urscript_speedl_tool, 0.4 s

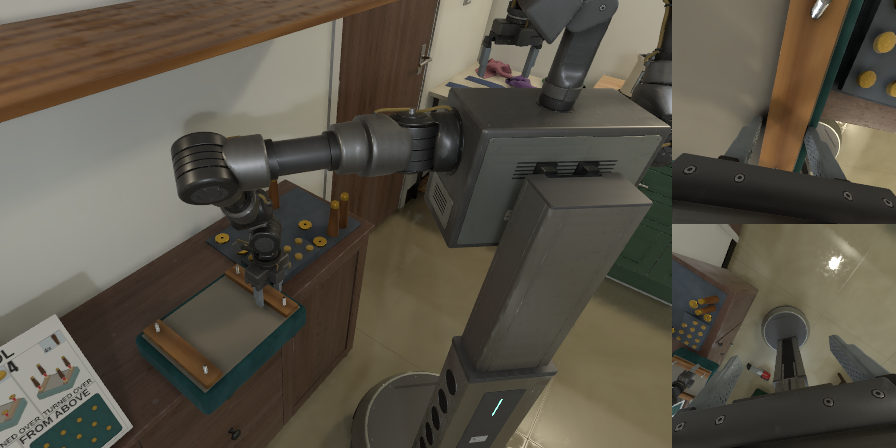R 450 389 1104, 0 100 0, 99 0 13, 110. L -120 882 766, 0 100 0, 61 0 79, 55. Base. Camera 970, 4 64 77, 100 -6 0

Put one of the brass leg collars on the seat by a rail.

speedl(in_tool([0.000, 0.000, 0.000, 0.00, 0.00, 0.00]), a=5) # right
rq_move(0) # right
speedl(in_tool([0.033, 0.016, -0.053, 0.01, 0.00, 0.07]), a=5) # left
rq_move(127) # left
set_base([0.000, 0.000, 0.000])
